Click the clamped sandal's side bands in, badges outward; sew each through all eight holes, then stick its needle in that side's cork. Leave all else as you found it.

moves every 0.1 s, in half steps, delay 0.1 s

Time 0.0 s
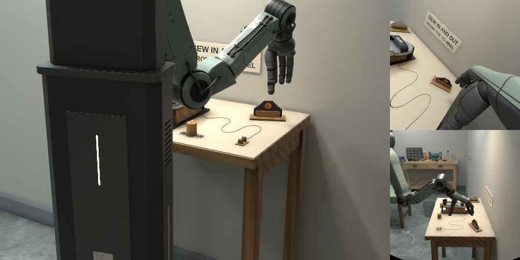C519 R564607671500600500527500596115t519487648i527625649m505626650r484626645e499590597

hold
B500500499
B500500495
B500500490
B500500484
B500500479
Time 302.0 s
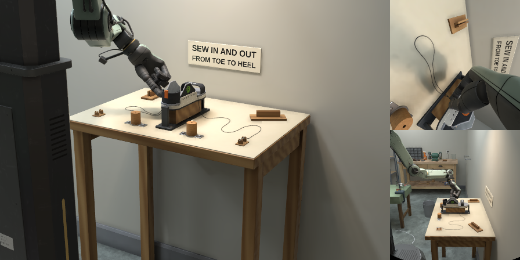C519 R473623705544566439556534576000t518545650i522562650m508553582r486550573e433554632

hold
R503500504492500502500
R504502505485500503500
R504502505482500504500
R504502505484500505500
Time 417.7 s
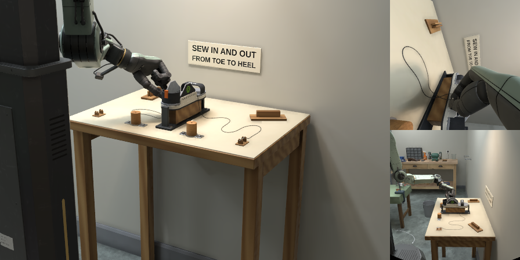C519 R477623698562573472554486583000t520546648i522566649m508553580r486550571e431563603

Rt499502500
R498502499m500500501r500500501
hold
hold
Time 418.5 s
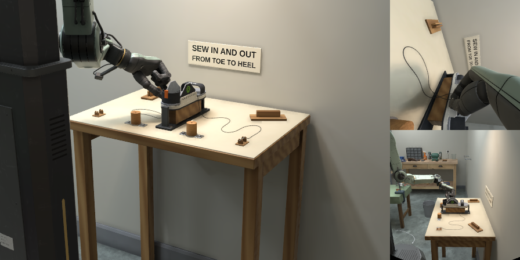C519 R477623698562573472554486583000t520547648i522566649m508553582r486550573e431563603

hold
hold
hold
hold
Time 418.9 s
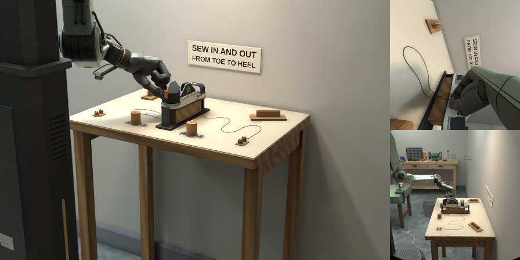C519 R477623698562573472554486583000t520547648i522566650m508553582r486550573e431563603

R491500504
R482502508
R474502513
R471500516501500503500
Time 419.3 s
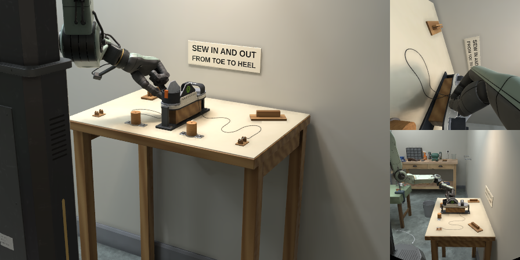C519 R475623698562573472554486583000t519547648i522566650m508553582r486550573e431563604

R463482521506500510500
R456464526512500520500
R456458526513498523500
R465462522512498520500
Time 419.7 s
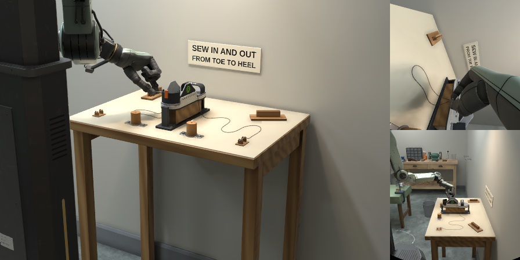C519 R468621702558577474555487583000t519547648i522566650m508553582r486550573e430563605

R480478512507500513500
hold
hold
hold
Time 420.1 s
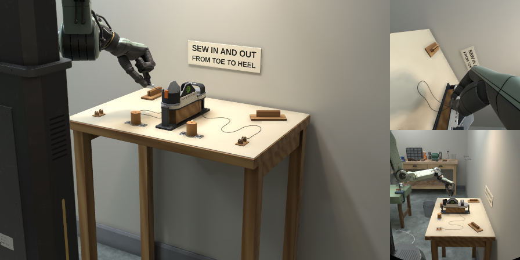C519 R461615706548585480556488582000t519547648i522566650m508553582r486550573e430563605

hold
R480490512503500506500
R454482525508500514500
R437474536511498517500
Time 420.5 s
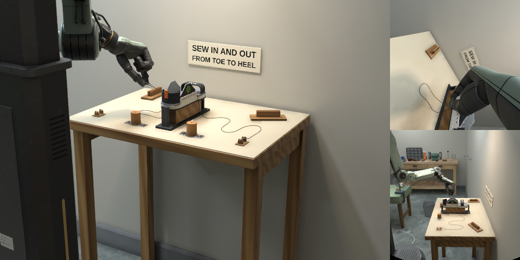C519 R458613708545587482556488582000t519547648i522566650m508553582r486550573e429563606

R425470541512498520500
R421468543511500517500
R420468542508500514500
R419468544505500512500
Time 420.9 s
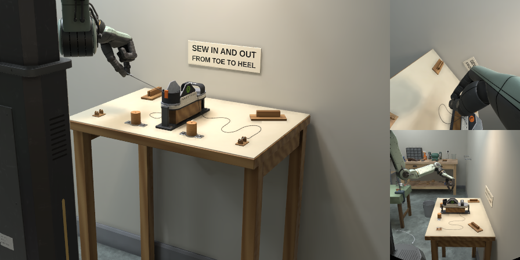C519 R441607717534594489557489581000t519547648i522566650m508553582r486550573e427562611

R419468544504500509500
R419468544503498506500
R419468544503498506500
R419468544503500506500t500503500i500497499
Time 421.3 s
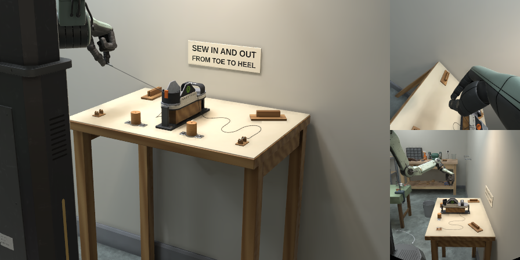C519 R425601726529595492557490581000t519547648i522566650m508553582r486550573e421558621

R419468544503500506500m500500499r500500499
R419468544503500506500
R419470544503500506500t501504499i501496499
R419468544503500506500m500500499
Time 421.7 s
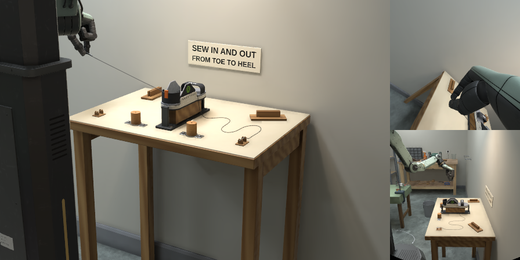C519 R404593737524597495558490581000t519548648i522566650m508553581r486550572e412552633

R419468544503498506500r500501499
R418468546503498506500
R421470543503500506500
R436474533
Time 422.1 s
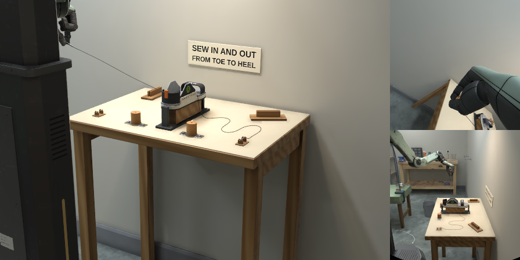C519 R385586746520598497558491581000t519548648i522566650m508553580r486551571e402542644

R454482525
R467486518
R477490513t500503499i500497499
R487494507m500500501r500499501
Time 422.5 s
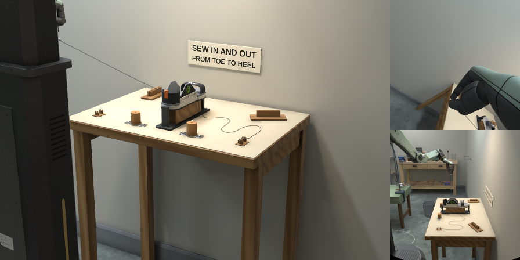C519 R375583752519598497558491581000t519548648i522566650m508553580r486551571e394533651

hold
hold
hold
hold
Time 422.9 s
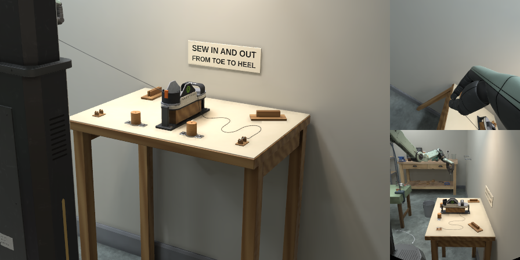C519 R374582752519598497558491581000t519548648i522566650m508553581r486550572e393531652

hold
hold
hold
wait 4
R496498503
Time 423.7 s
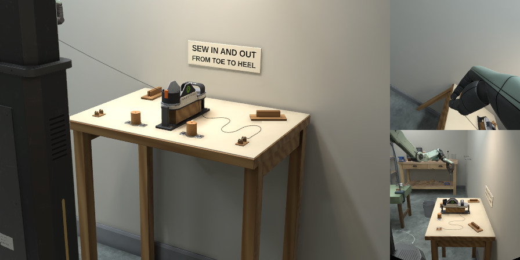C519 R374582752519598497558491581000t519548648i522566650m508553581r486550572e393531652

R494496503
R491496504
R491496504
hold
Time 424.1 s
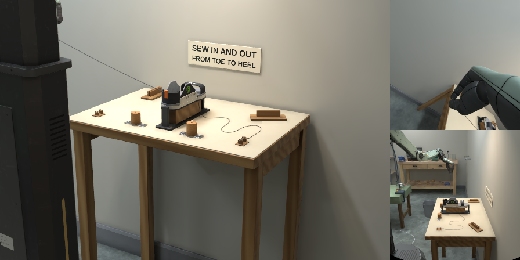C519 R373582753519598497558491581000t519548648i522566650m508553581r486550572e392530653

hold
hold
hold
hold
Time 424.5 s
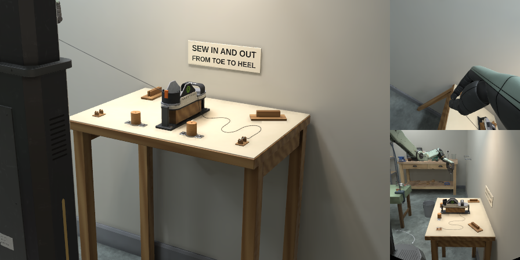C519 R372582753519598497558491581000t519548648i522566650m508553581r486550572e392529654

R499500502
R502500501
R524508497496500500500
R550518491489500499500
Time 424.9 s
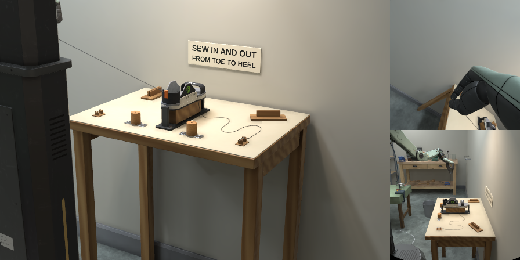C519 R373582753519598497558491581000t519548648i522566650m508553581r486550572e392529654

R571526487487500499500
R583528486484500500500
R587530486482500499500
R585530487483500498500
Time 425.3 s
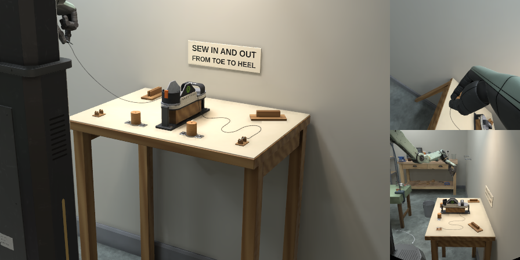C519 R389587750519597486558500582000t519548648i522566650m508553581r486550572e399534653

R583532486483500498500
R583530486483500498500
R574526486485500499500
R560522487488500498500
